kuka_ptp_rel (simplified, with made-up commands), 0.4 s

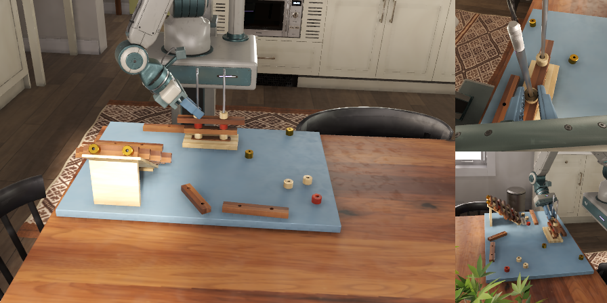R joints -15 45 -32 123 63 72 4, 422 61 870, -23 67 -70, 95 32 0, 19. Torso joints 535. Camera 1604 165 1402, -88 -2 -48, -3 100 3

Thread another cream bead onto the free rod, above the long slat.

PTP_REL {A1 0.04, A2 0.14, A3 0.13, A4 -0.02, A5 0.15, A6 0.00, A7 -0.07}
GRIP(40.3)
